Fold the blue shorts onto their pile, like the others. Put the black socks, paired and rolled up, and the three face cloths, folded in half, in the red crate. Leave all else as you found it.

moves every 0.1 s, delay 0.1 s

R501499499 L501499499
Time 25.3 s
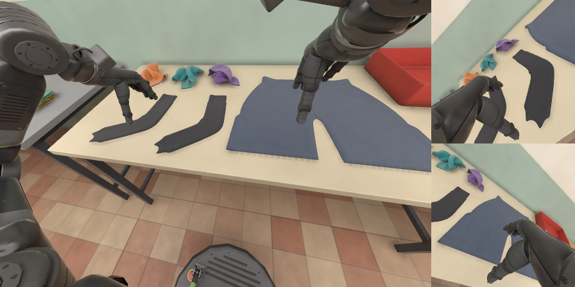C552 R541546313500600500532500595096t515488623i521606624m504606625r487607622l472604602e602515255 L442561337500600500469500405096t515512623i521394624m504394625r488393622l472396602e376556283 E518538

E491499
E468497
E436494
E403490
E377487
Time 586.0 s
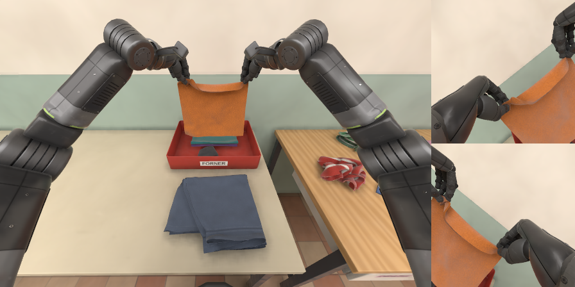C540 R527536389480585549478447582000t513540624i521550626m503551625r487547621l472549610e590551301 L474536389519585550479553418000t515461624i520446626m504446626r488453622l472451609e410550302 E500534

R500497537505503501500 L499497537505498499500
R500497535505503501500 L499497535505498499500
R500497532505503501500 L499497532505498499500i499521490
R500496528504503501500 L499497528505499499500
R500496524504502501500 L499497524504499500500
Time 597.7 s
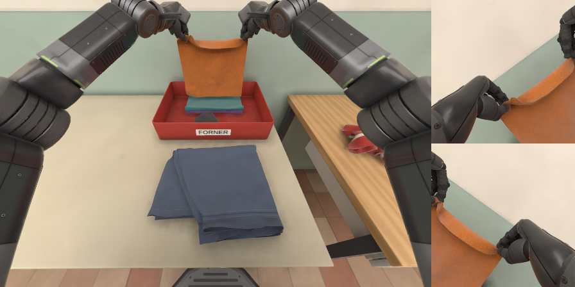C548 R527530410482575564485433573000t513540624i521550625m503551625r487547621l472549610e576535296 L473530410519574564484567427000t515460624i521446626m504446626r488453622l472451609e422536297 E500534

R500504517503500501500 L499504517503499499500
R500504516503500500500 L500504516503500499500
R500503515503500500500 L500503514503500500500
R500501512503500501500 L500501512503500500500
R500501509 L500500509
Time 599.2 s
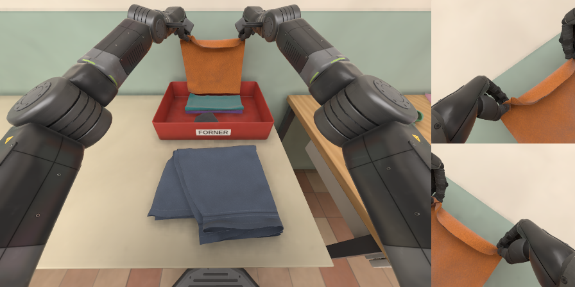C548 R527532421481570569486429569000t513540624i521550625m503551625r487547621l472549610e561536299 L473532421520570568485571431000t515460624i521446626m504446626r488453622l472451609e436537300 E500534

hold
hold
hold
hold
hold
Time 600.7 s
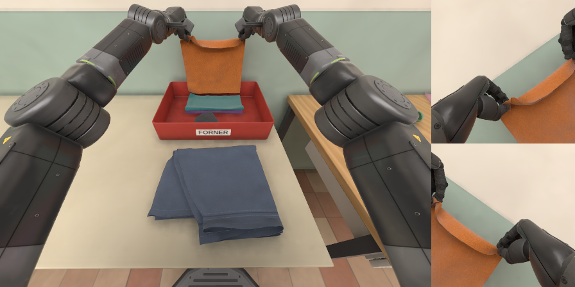C548 R527533421481570569486429569000t513540624i521550625m503551625r487547621l472549610e561536299 L474532421520570568485571431000t515460624i521446626m504446626r488453622l472451609e436537300 E500534

hold
hold
hold
hold
hold
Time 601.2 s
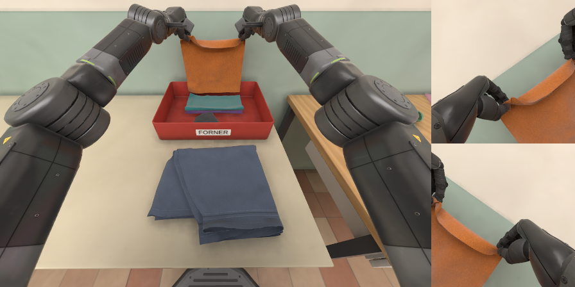C548 R527533421481570569486429569000t513540624i521550625m503551625r487547621l472549610e561536299 L474532421520570568485571431000t515460624i521446626m504446626r488453622l472451609e436537300 E500534

hold
hold
hold
hold
hold
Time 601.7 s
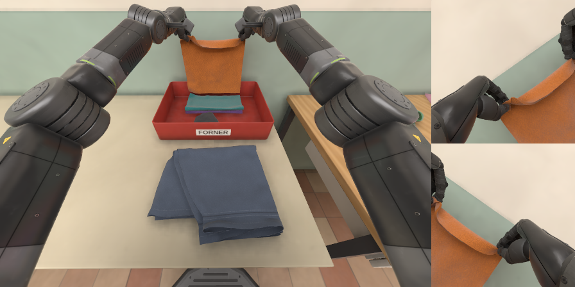C548 R527533421481570569486429569000t513540624i521550625m503551625r487547621l472549610e561536299 L474532421520570568485571431000t515460624i521446626m504446626r488453622l472451609e436537300 E500534

hold
hold
hold
hold
hold
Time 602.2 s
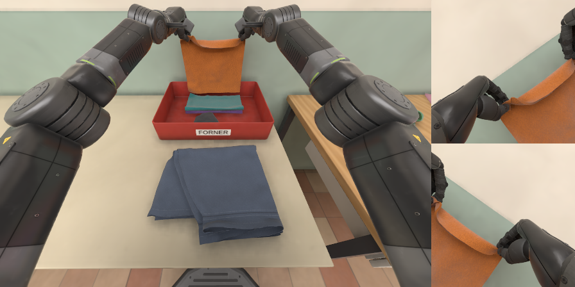C548 R527533421481570569486429569000t513540624i521550625m503551625r487547621l472549610e561536299 L474532421520570568485571431000t515460624i521446626m504446626r488453622l472451609e436537300 E500534

hold
hold
hold
R500496496499500500500 L500496496499501500500
R500494495 L500494496
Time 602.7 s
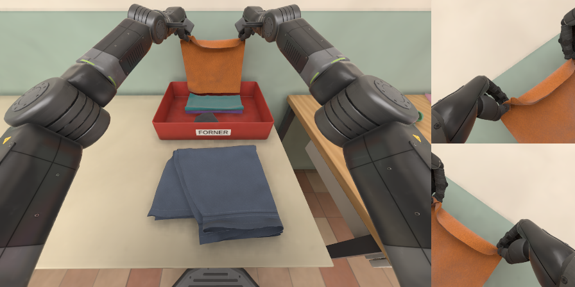C548 R527532421481571568485429569000t513540624i521550625m503551625r487547621l472549610e561536299 L473532421520571568485571431000t515460624i521446626m504446626r488453622l472451609e436537300 E500534

R500493493 L500493495
R502495493499500500500 L500494494499500500500
R501496492 L500495492
R500497490 L500497491
R500499490499500500500 L499499491
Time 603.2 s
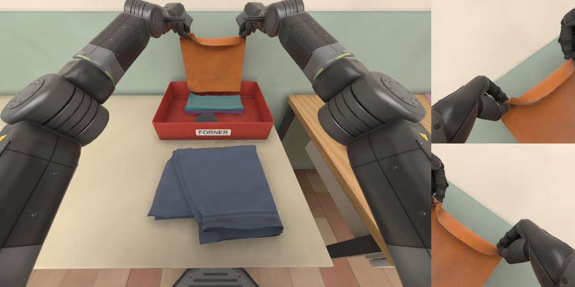C548 R527530419481572567485430570000t513540624i521550625m503551625r487547621l472549610e565535298 L474530419520572567485570430000t515460624i521446626m504446626r488453622l472451609e434536299 E500534

R500499491 L500500491e491499499
L500500493499501500500e496498499
R500499495
R500501497
hold
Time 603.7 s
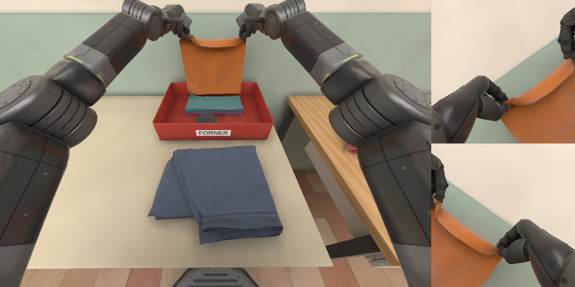C548 R527531417481572566485431571000t513540624i521550625m503551625r487547621l472549610e568536298 L473531418521572566484569429000t515460624i521446626m504446626r488453622l472451609e431536299 E500534

hold
hold
hold
R501498496
hold
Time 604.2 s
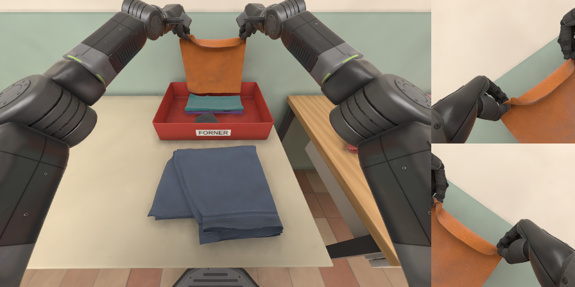C548 R527530417481572566485431571000t513540624i521550625m503551625r487547621l472549610e568535298 L473531417521572566484569429000t515460624i521446626m504446626r488453622l472451609e431536299 E500534

hold
hold
hold
hold
hold
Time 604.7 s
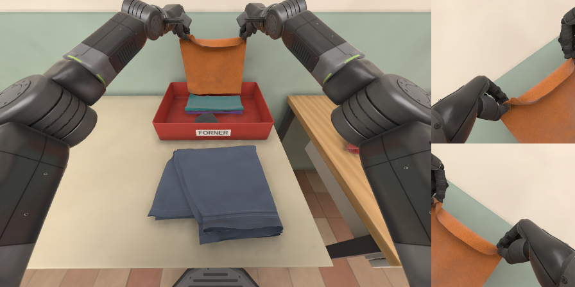C548 R527530417481572566485431571000t513540624i521550625m503551625r487547621l472549610e568535298 L473531417521572566484569429000t515460624i521446626m504446626r488453622l472451609e431536299 E500534

hold
hold
hold
R500499497
hold
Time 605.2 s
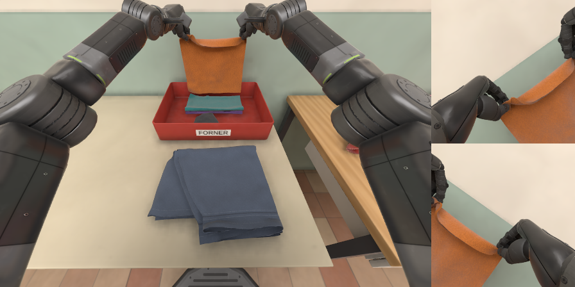C548 R527530417481572566485431571000t513540624i521550625m503551625r487547621l472549610e568535298 L473531417521572566484569429000t515460624i521446626m504446626r488453622l472451609e431536299 E500534

hold
R500502496 L500501496500499500500
R500506494499500500500 L500506494
R500511491 L500510491499499500500
R499512489499500500500 L500512489
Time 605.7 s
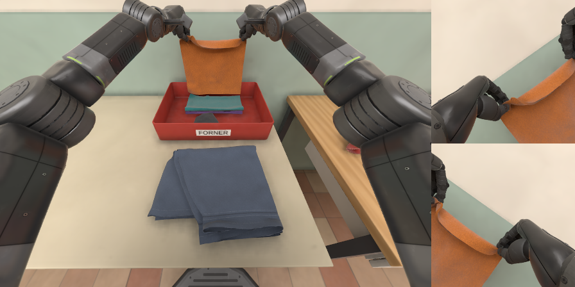C548 R527532416481573566485432571000t513540624i521550625m503551625r487547621l472549610e571537297 L473533416520572566485569429000t515460624i521446626m504446626r488453622l472451609e427537299 E500534

R500513488498500500500 L501512487498500501500
R500514487 L500514486
R499514485497500500500e514505497 L500514485498500501500
R499514483497500499500 L500515483497500500500
R500514481496500499500 L501514481496500500500
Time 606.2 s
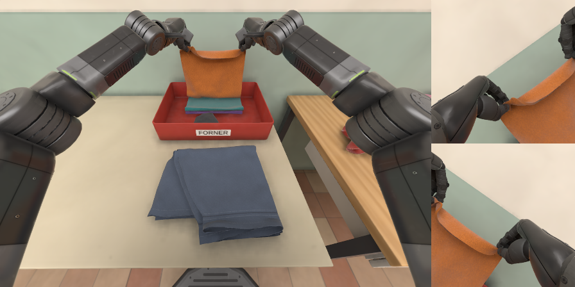C548 R527540410481575563485434574000t513540624i521550625m503551625r487547621l472549610e580540295 L474540410519575564484566427000t515460624i521446626m504446626r488453622l472451609e418541297 E500534

R501515480496500499500 L500515480495500501500
R500515481495499499500 L501515481495500501500e488502496
R500517481495499499500 L501517481495500501500
R500517482495500499500 L500516482495500501500
R500517482495500499500 L500516483495500501500
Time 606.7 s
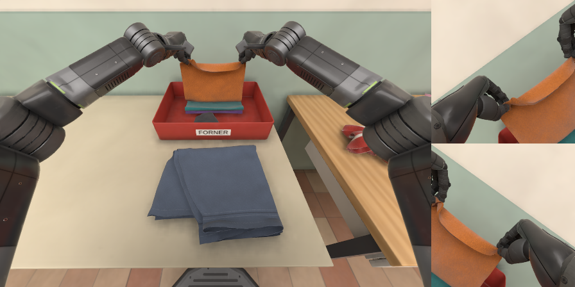C548 R527549400482580557484440578000t513540624i521550625m503551625r487547621l472549610e588544293 L474549401518580558484560422000t515460624i521446626m504446626r488453622l472451609e411543294 E500534

R500517483495500499500 L500517483495501501500
R500517484495500499500e507502497 L500518484495500501500
R500515485495500499500 L501516485495500501500
R500514485496500499500 L501514486496500501500
R500513487497500499500 L500513487497500501500
